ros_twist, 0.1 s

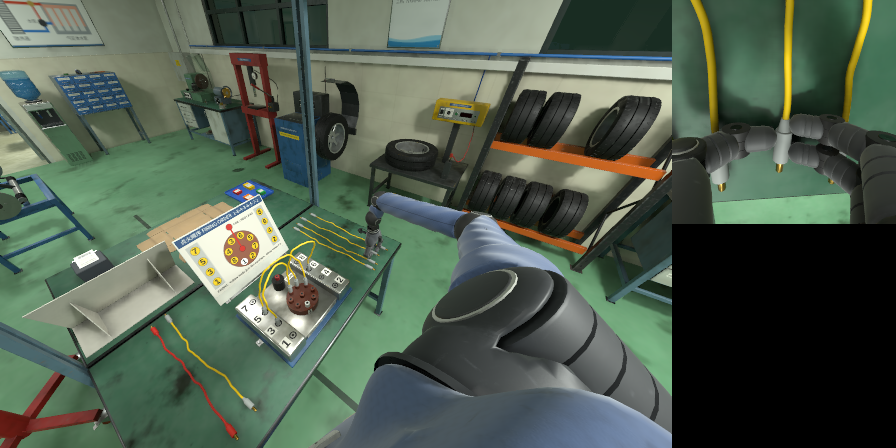R 652 -776 806, 0 -13 -99, 24 -96 12, 11, tips 0 -18 159, 15 14 160, -15 15 160. Base. Head -40 39. Camera 121 -66 1734, 59 -49 -64, -64 -77 0

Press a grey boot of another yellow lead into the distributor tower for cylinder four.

twist: {linear: {x: 0.000, y: 0.000, z: 0.000}, angular: {x: 0.00, y: 0.00, z: 0.00}}
gripper: {position: 0.011}
thumb: {thumb_x: 0.000, thumb_y: 0.000, thumb_z: 0.000}
index: {index_x: 0.000, index_y: -0.014, index_z: 0.000}
middle: {middle_x: 0.000, middle_y: 0.000, middle_z: 0.000}
cmd_vel: {linear: {x: 0.000, y: 0.000}, angular: {z: 0.00}}
head: {pan: 0.00, tilt: 0.00}
